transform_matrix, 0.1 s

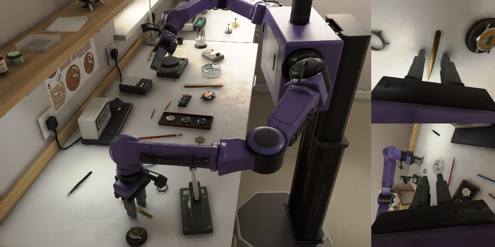R 533 -15 1117, 30 81 -50, 40 -58 -71, 18. L 567 461 912, 0 0 -100, 51 86 0, 34. Base. Camera 390 1121 1674, 3 -81 -58, -100 -1 -4
right matrix: 0.866 0.401 0.298 0.533 -0.010 -0.582 0.813 -0.015 0.500 -0.707 -0.500 1.117; gripper: 0.018
left matrix: -0.859 0.511 0.003 0.567 0.511 0.859 0.002 0.461 -0.002 0.003 -1.000 0.912; gripper: 0.034
base: 0.000 0.000 0.000

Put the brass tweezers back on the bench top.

left matrix: -0.859 0.511 0.004 0.568 0.511 0.859 0.002 0.461 -0.002 0.003 -1.000 0.917
